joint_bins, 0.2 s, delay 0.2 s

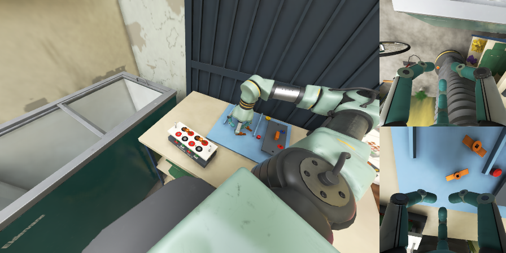R joints 101 98 -109 118 -125 100 -12, 292 -511 896, 0 2 -100, -100 -2 0, 26, tips 0 -21 133, 18 11 133, -18 10 132. L joints 130 63 -117 119 -106 110 -18, 391 329 1064, -1 0 -100, 82 -57 -1, 39, tips 0 28 147, 24 -14 147, -24 -14 147. Torso joints 356. Base. Head -37 47. Camera 87 -49 1391, 54 -41 -73, -60 -80 0

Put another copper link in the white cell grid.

126 129 128 126 129 126 127 47 128 128 128 128 128 128 128 128 128 128 128 128 128 128 128 128 70 128 128 128 128 128 128 128 128 128 128 128 128 128 128 128
